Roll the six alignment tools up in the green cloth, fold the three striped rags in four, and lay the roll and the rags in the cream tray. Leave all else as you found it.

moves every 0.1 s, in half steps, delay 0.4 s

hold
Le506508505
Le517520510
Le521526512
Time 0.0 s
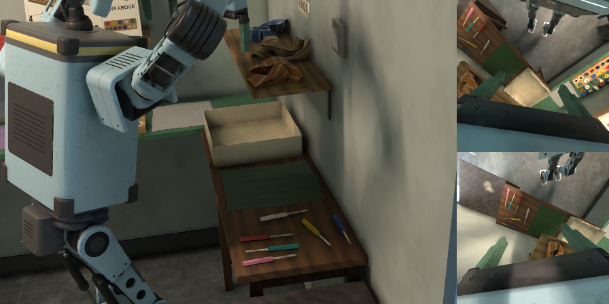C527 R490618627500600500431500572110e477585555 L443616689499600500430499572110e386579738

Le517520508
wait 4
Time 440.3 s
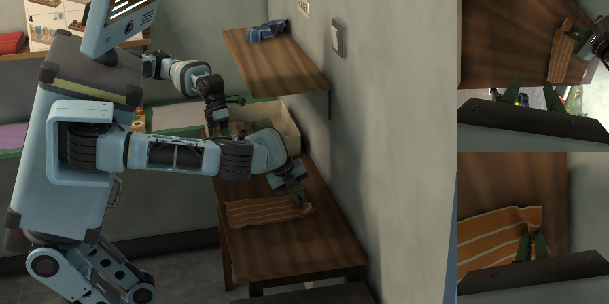C527 R537748642539592505591461512008e489670573 L485722685523585454511450414046e424674770

R488478499
R484474498
R482474498
R488484499
hold
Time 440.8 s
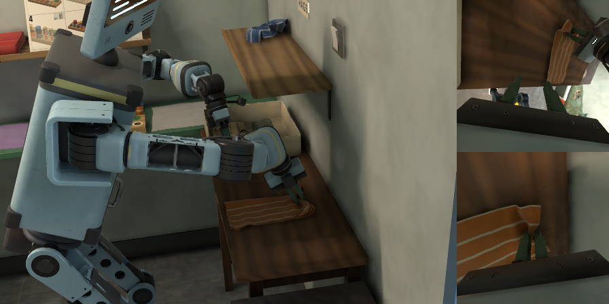C527 R535745642539592505591461512009e489669571 L485722685523585454511450414046e424674770

hold
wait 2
R492490499
R484478496500498498500
R474466495500498496500
R462462494500500496500
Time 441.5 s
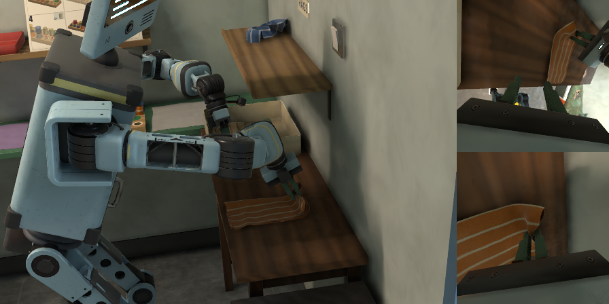C527 R532741641539592505591461512009e489667570 L485722685523585454511450414046e424674770

R457464493501500494500
R453470493501500494500
R447474492501500494500
R445478492501500494500e500482486
R443488492501500494500
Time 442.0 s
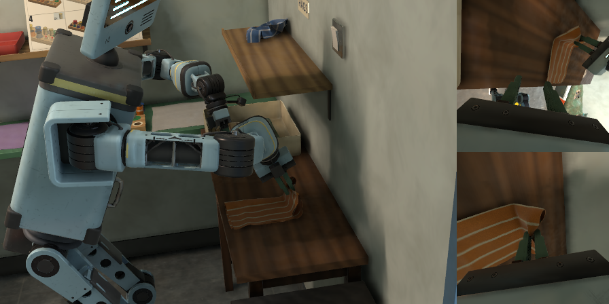C527 R526734640541591505590458512009e490662565 L485722685523585454511450414046e424674770

R441496489501500494500
R443508492501500494500
R445514492500500496500
R449520492502500498500
R453522493
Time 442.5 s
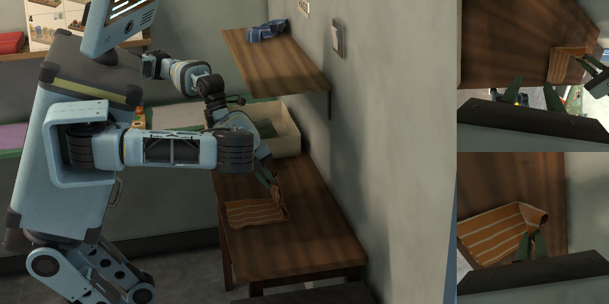C527 R511728638547588506587453512009e490659561 L485722685523585454511450414046e424674770

R458524493
R462526496e499514512
R472522497
R482516496
R492510497
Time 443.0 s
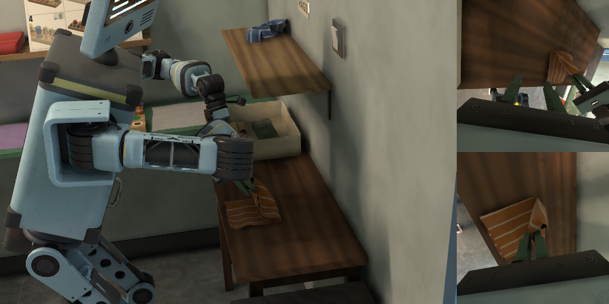C527 R496733636549587507586450512009e489665561 L485722685523585454511450414046e424674770

R498504500
hold
hold
R496504500500500498500
R490508499500500496500
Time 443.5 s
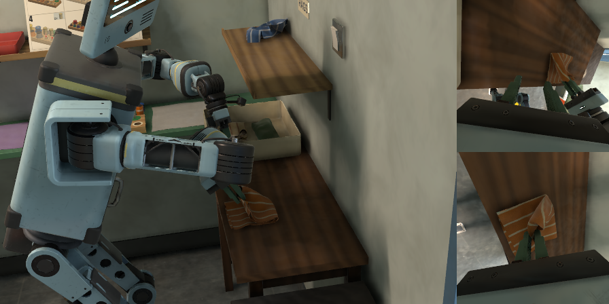C527 R491737635549587507586450512009e489667562 L485722685523585454511450414046e424674770

R482512498500500496500
R478516498500500496500
R478518498501500494500
R480516498501500494500
R482514496500500496500
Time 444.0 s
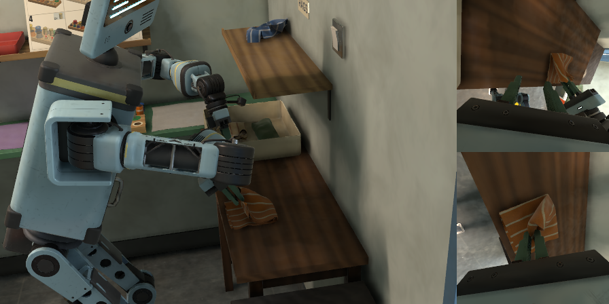C527 R489739634551586507585449512009e489668563 L485722685523585454511450414046e424674770

R484514496500500496500
R488512499
R492508499500500498500
R496504500
hold
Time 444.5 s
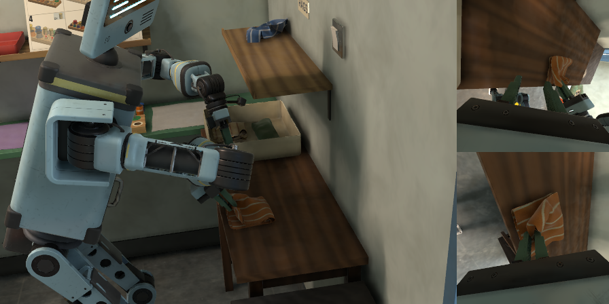C527 R484743634555583507583445511009e488673566 L485722685523585454511450414046e424674770

hold
hold
R502498500500500500510
hold
R504498498
R506498499500500500503
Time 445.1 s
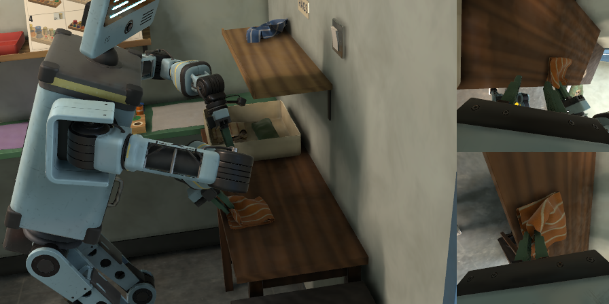C527 R483744634556583507582444511009e488674566 L485722685523585454511450414046e424674770

R506496501
hold
R502498500
hold
hold
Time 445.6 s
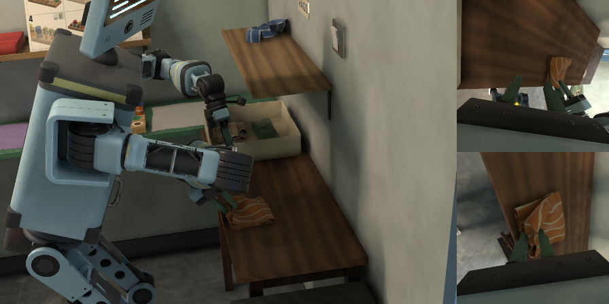C527 R484744633556583508582444511022e488674566 L485722685523585454511450414046e424674770

hold
R498500500499502508505
R496500502496502516513
R494500503495500524500
R491500505497500528503
R491500509497500524500
R492502513498500518500
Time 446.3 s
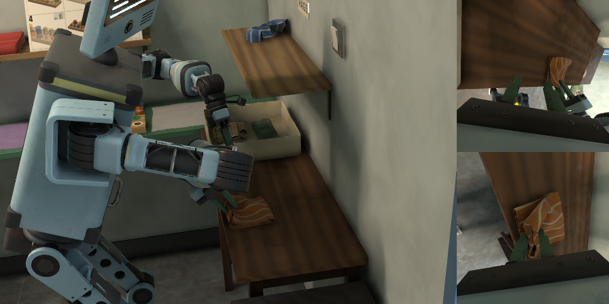C527 R484743633554584507583446511027e488673565 L485722685523585454511450414046e424674770

R492504521498500514500e504496519
R489504525499500512500
R489504527499500508500
R491504527499500506500
R491506525500500504500
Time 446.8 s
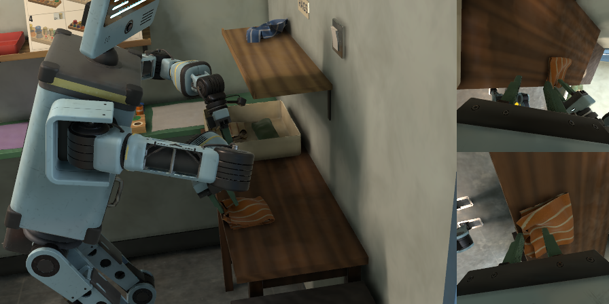C527 R482744636534594504593466512038e488671566 L485722685523585454511450414046e424674770

R491506525500500504500
R491506525500500504500
R491506525
R491502527
R493498527
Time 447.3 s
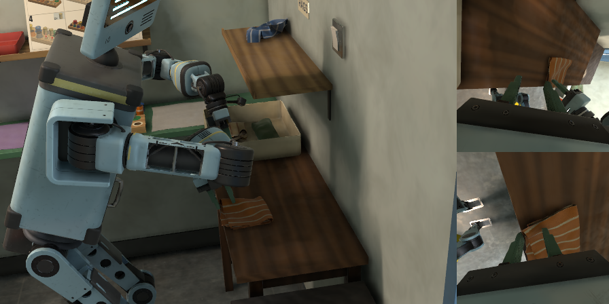C527 R479745643528596503595472512038e488673573 L485722685523585454511450414046e424674770

R493490525
R496482522500500502495
R502464514
R509450507
R515446496
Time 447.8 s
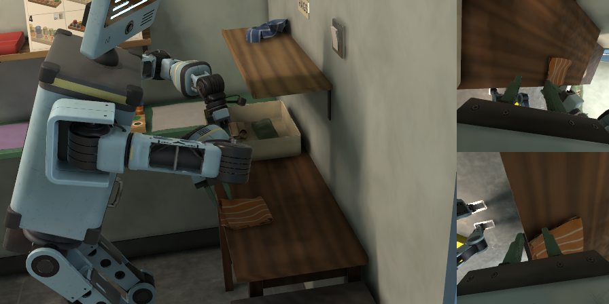C527 R477745650526596503596474512038e487674580 L485722685523585454511450414046e424674770

R520452484
R527458461
R533462443
R531470443
R523480454e500478450
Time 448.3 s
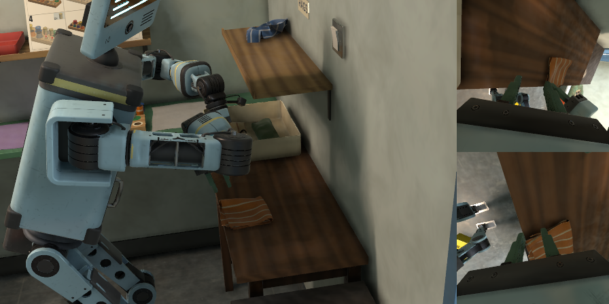C527 R479734652525597503596474512033e489668578 L485722685523585454511450414046e424674770

R513490475e499484474
hold
R500502500
hold
R500500496
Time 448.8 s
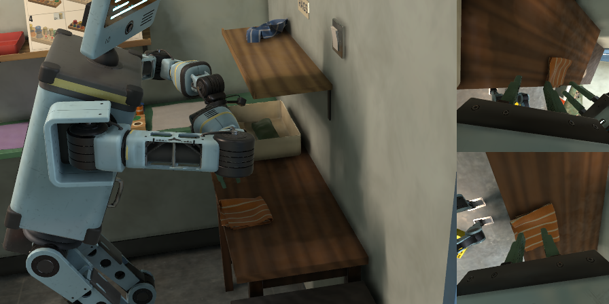C527 R486726640526597504596474512033e490661564 L485722684523585454511450414046e424673770

R506496481500500498500 L501500494502500500500
R513490459 L504502486506500501503
R522484434 L507506477510500501500
R528480415 L508508469512500503503
R529478407498498500500 L508510461513502506500
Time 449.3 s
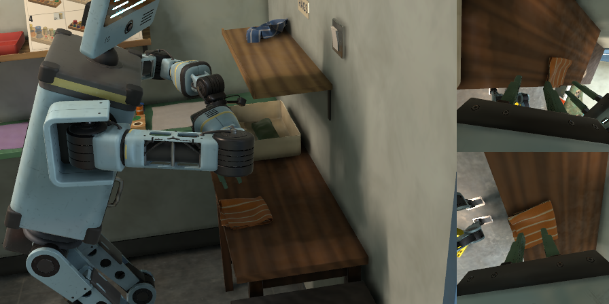C527 R486726639525597503596474512033e490661564 L485722685523585454511450414046e424674770

R529476407498500500500 L511514455517502508500e567506455
R533476405502508500500 L514520449521502510500
R535476403504514500500e450478404 L515522441525502511500
R533478405504520500500 L515526435527502511503
R532476409506526501500 L516530433527502513500
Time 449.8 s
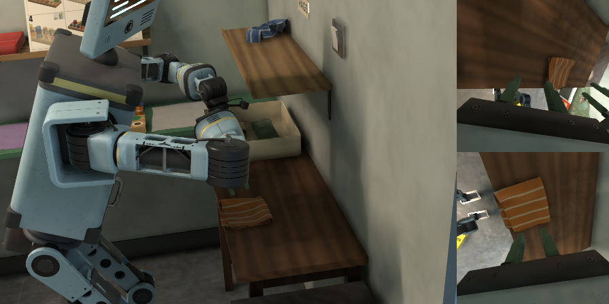C527 R492721619526596503596474513033e484657539 L487724676520590463512460409049e437676762

R527478419506524503500 L515530437521502512500
R526480428504522500500 L514528445517500510500
R523482438504520500500 L511528453513500508500
R518484448504516500500 L509528459511500507500
R512488461504512500500 L508524469507500507500
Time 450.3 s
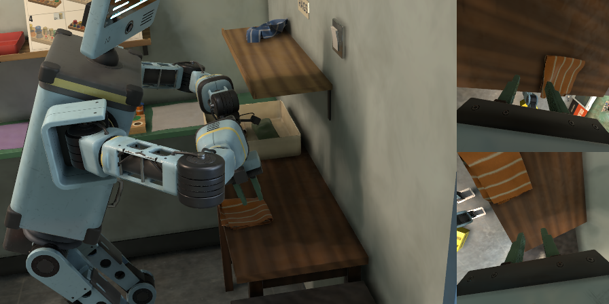C527 R500715596526596504596474497033e472653519 L491730662510598482513481403052e455679743

R509492475502510500500 L504516478504500504500
L501508490
R500498498
hold
R500500500
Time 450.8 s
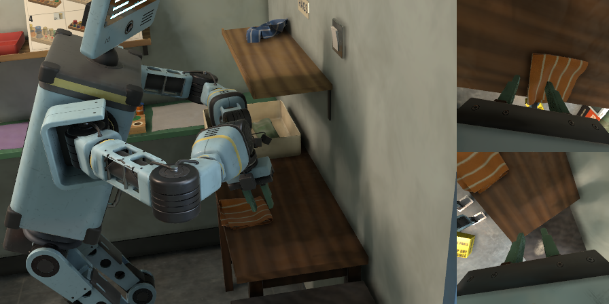C527 R505710579526596504595475479033e461652507 L494738649501600495514495401052e465681723

L502504500
L502516500500498500500
L502528498500494500500
L500536498500492500500
L500536498500492500500
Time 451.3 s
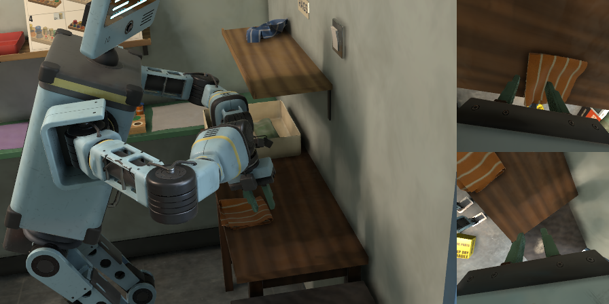C527 R506710579526596503594475478033e460652507 L494739648501600495514495401052e465682723

L502528500500494500500
L500520500e500502498
L500516500
L500512500
L500508500
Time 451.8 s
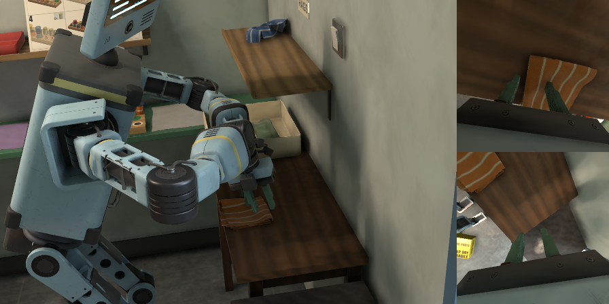C527 R506710579526596503594475478033e460652507 L494747647501600495519495402052e464686722

L500504500500500500495
L500504500
L500504498500500500491
L500504498
L500504498502500500496
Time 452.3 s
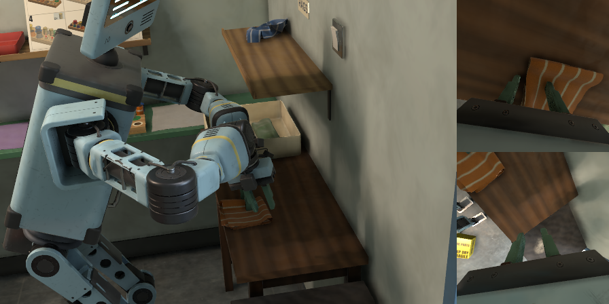C527 R506710579526596503594475478033e460652507 L494750647501600495520495402052e464686721

L500504496
L500504498502500500495
L500504496
L500504496502500502495
L500504496506500503500
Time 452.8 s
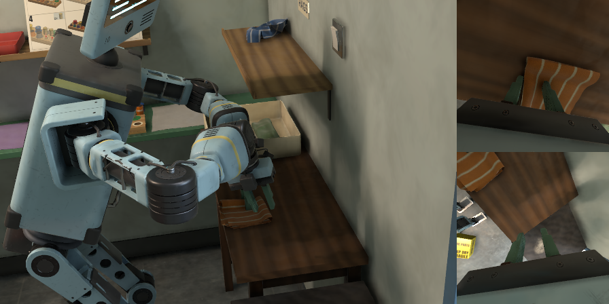C527 R506710579526596503594475478033e460652507 L494750646501600495520495402039e464686720

L500504496508500501495
L501502494512500501500
L500502496516500504496
L500502496518500504500
L500500496520500504495
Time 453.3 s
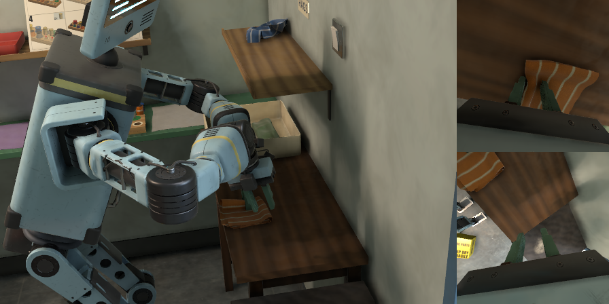C527 R506710579526596503594475478033e460652507 L494750645501600498520498402027e465686718

L500502496518500504500
L500502496516500504494
L501502494512500501500
L501502494510500501495
L500504496510500503500
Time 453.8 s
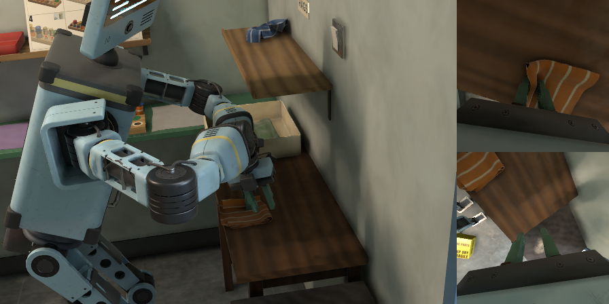C527 R506710579526596503594475478033e460652507 L495749644497599513519513403018e468684708

L503502494510500503495
L501502494508500501500
L500504496506500501500
L500504498
L500504498
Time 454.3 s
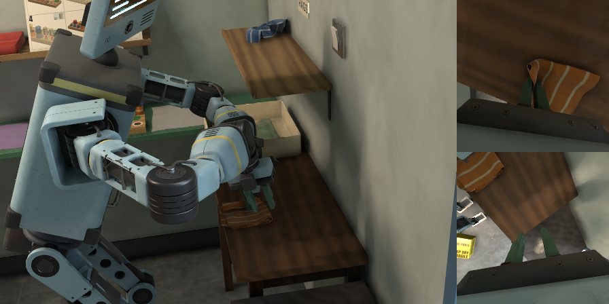C527 R506710579526596503594475478033e460652507 L495749643495597523519523405003e469682701

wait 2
L500500500
L500494502
L500484504
L500474504
L500468504
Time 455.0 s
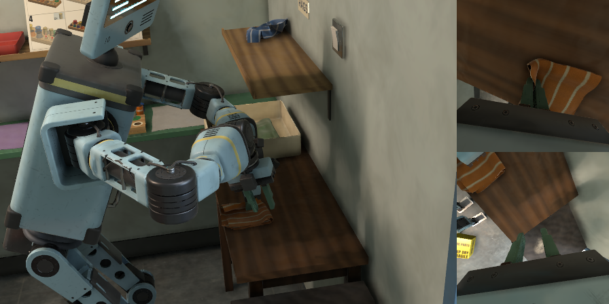C527 R506710579526596503594475478033e460652507 L495749642495597525519526405003e469682699

L500470504
L500480504
hold
hold
hold
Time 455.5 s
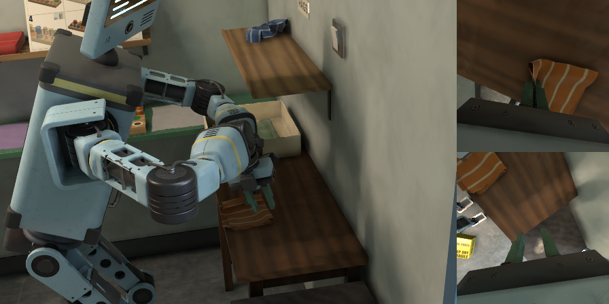C527 R506710579526596503594475478033e460652507 L495743643495597525519525405003e470679701

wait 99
L500494498496500498500
L500488498493500493500
L502482498489500491500
L502476496485500490500
L500474496481500490500
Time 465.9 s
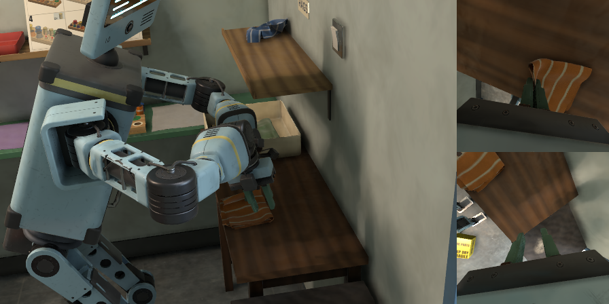C527 R506710579526596503594475478033e460652507 L495741643495597525519525405003e470679702

L500476498483500492500
L500480498485500494500
L500484500488500497500
hold
L500498500
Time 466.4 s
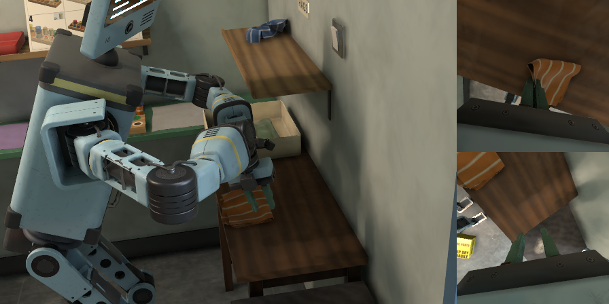C527 R506710579526596503594475478033e460652507 L495736642504599512520511403003e470677711

hold
hold
hold
L500492500492502495500
L502482500485502490500
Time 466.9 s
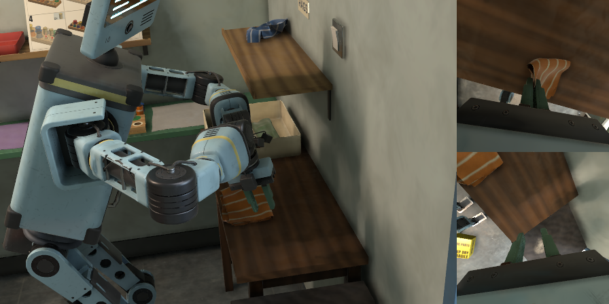C527 R506710579526596503594475478033e460652507 L495733642506600505521504402003e469677714

L502472502475502487500
L501466506471502487500
L501462512469502486500
L500464518471502487500
L501466526475500489500
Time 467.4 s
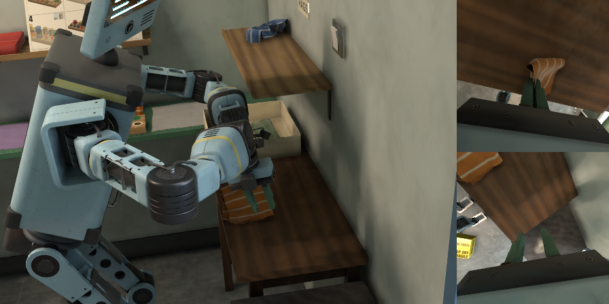C527 R506710579526596503594475478033e460652507 L496730642511599498520496402003e468677717

L500466534477498491500
L501470542477498491500
L500476550479498494500
L500486554482500496500
L498494554486500496500
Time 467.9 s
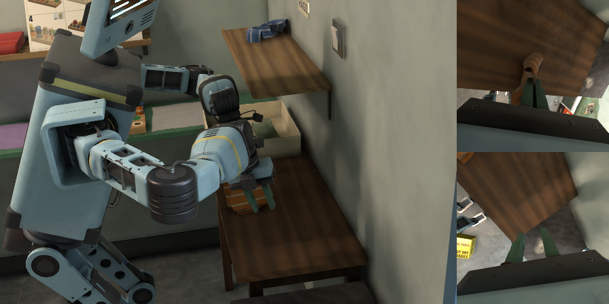C527 R506710579526596503594475478033e460652507 L496719648523593470517466407003e459678738

L498498556488500499500e447492556
L499500562488500499500
L497500564488500499500
L497502564490500499500
L497502560492500499500
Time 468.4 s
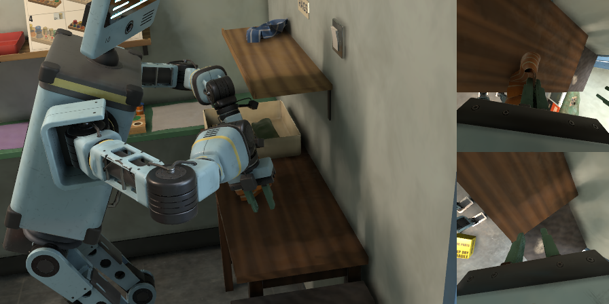C527 R506710579526596503594475478033e460652507 L496716663527586456516451414003e445678755

L497502558492500499500
L498502556492500499500
L496504556492500499500
L496504554492500499500
L496506552492500499500
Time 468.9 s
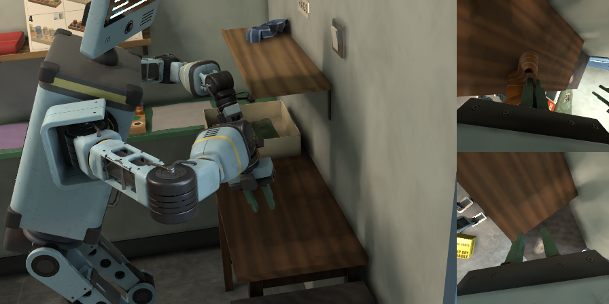C527 R506710579526596503594475478033e460652507 L495716680528581449515443419003e429676767

L496508550494500499500
L497508548494500499500
L497506540494500499500
L497504528
L498502514
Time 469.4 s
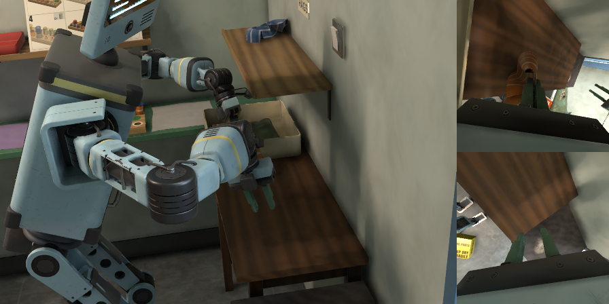C527 R506710579526596503594475478033e460652507 L494718694529577443515438423003e417673773

hold
hold
hold
hold
hold
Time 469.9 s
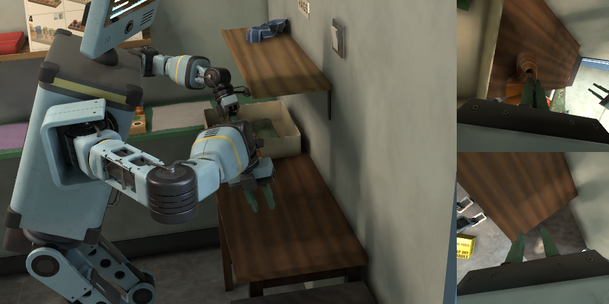C527 R506710579526596503594475478033e460652507 L494719701529576441515436425003e412672775

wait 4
L499496508
L496492516
L495488526
L494488534
L494490538
L494494538
L494498538
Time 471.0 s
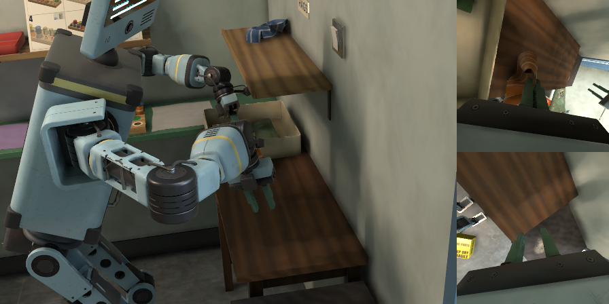C527 R506710579526596503594475478033e460652507 L493717703529576441515436425003e411671776

L496502540
L496504538
L496504538
L494506536
L494510536
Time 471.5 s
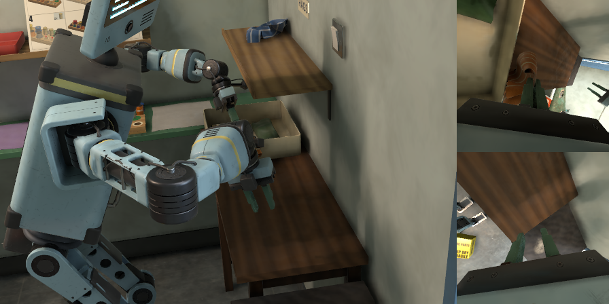C527 R506710579526596503594475478033e460652507 L492716713529576441515436425003e405667778

L496516534498500500500
L497522530
L497526530496500500500
L497528530
L497524530496500500500
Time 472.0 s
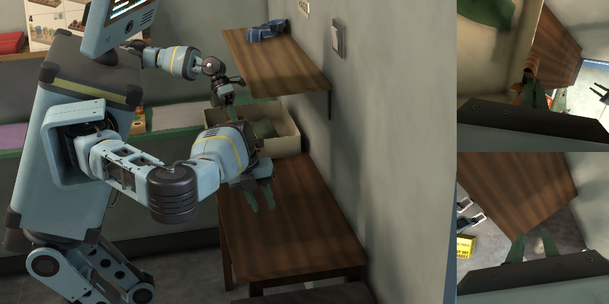C527 R506710579526596503594475478033e460652507 L490718723529575441515436425003e401665778

L497522530
L496518532498500500500
L496516532496500500500
L496514532496500500500
L494514532
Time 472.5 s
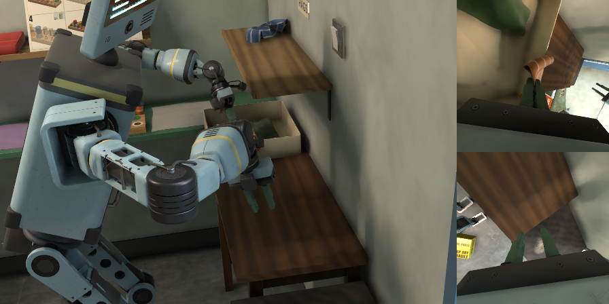C527 R506710579526596503594475478033e460652507 L489725731529573438515433427003e399666779

L495514528498500500500
L497516526
L497518524500500500500
L498520522504500500500
L498522520506500501500e504496500
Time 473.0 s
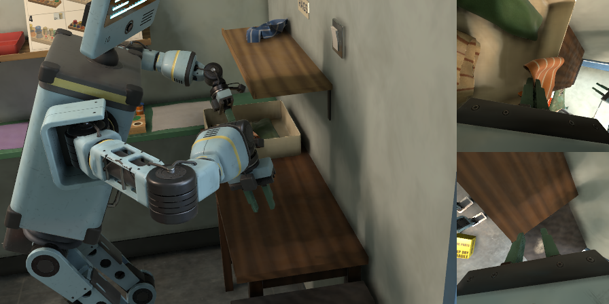C527 R506710579526596503594475478033e460652507 L488729740529572437514431429003e398667779

L500522518508500501500
L500516516508500501500
L499514510506500503500
hold
hold
